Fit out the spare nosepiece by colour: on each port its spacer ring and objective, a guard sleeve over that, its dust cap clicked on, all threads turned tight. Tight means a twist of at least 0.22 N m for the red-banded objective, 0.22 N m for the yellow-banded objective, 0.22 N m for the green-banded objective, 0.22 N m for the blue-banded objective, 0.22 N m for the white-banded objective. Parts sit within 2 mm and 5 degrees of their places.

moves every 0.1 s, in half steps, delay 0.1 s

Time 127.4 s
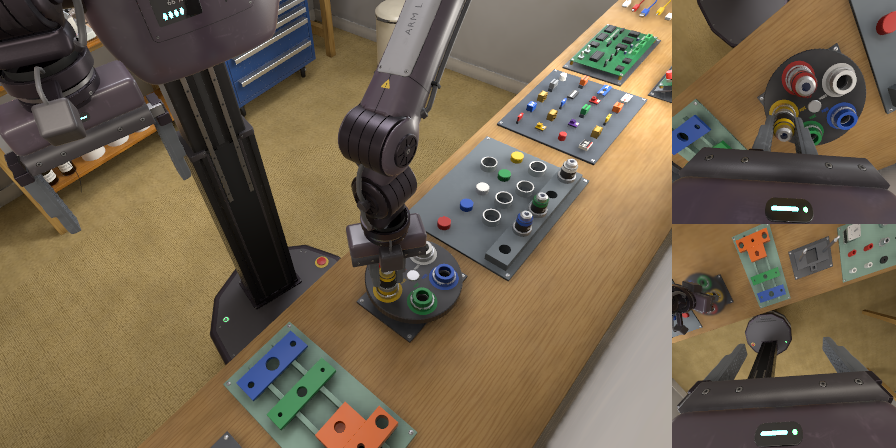C549 R436585334500600500417500444110e363503347 L504665357500600500600500504027e533548407

L499500504500606500500e497504497
L499500504500606500500e499500498
L499500504500606500500e499500498
L499500504500606500500e497506497
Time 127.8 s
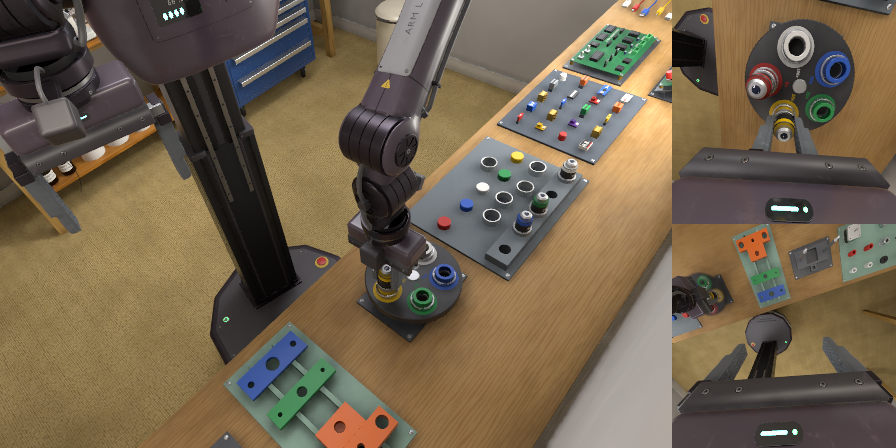C549 R436585334500600500417500444110e363503347 L504665357500600500571500429027e533547407

L499500504500608500500e502510501
L499500504500608500500e499502498
L499500504500600500510
L499500504500572500500
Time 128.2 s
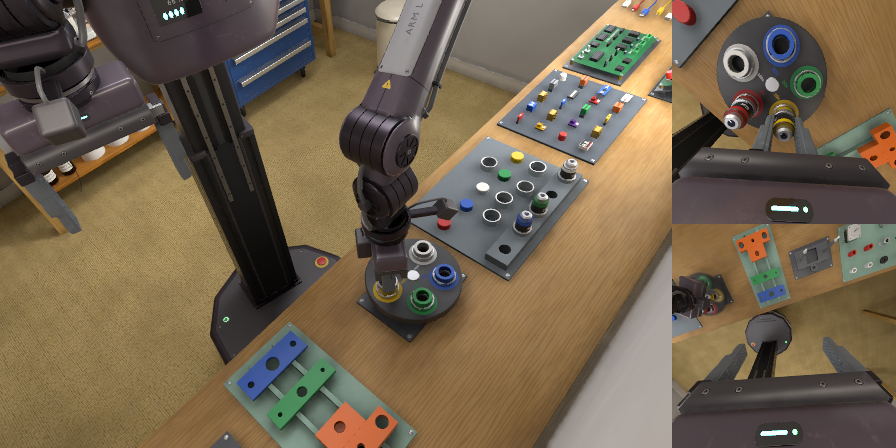C549 R436585334500600500417500444110e363503347 L504665357499600500497500400027e533547407

L499500504500540500500
L501498502500518500500
hold
hold
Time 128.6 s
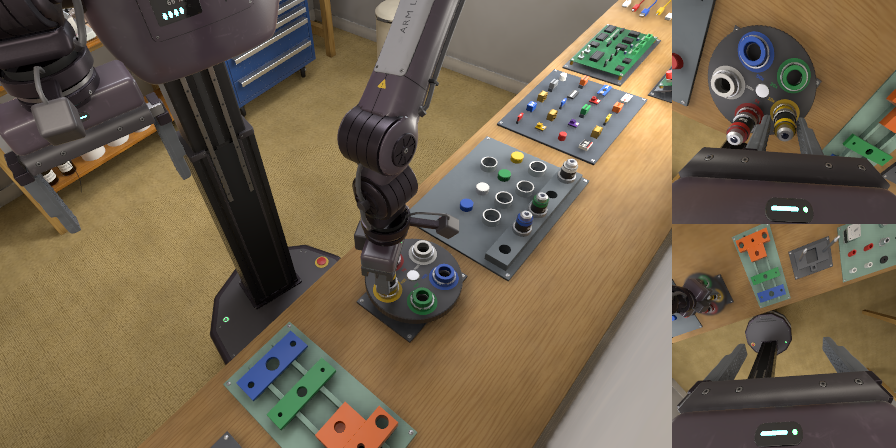C549 R436585334500600500417500444110e363503347 L504665357499600501469500405037e531545406

hold
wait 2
L499500502498468499500
L499500502498434499500
L499498504500412500500
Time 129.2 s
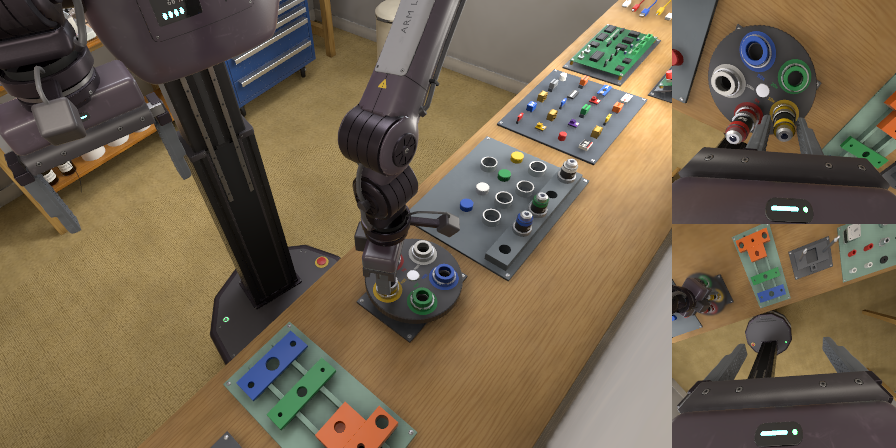C549 R436585334500600500417500444110e363503347 L504665357500600500479500402037e532546406

L501498502500400500500
L501498502500396500500
L501498502500396500500
L499500502500394500500
